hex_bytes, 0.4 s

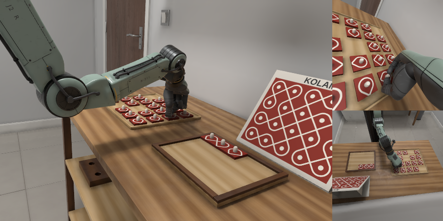R 42 326 930, 0 100 0, 30 0 95, 6, tips 22 39 129, 24 74 131, 8 52 89, -13 48 80. Base. Camera 340, 2 31 95, 100 -7 0

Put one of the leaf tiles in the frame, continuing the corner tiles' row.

800800829800800800FFF80183F7F38117C07FE800800800800800800800800800
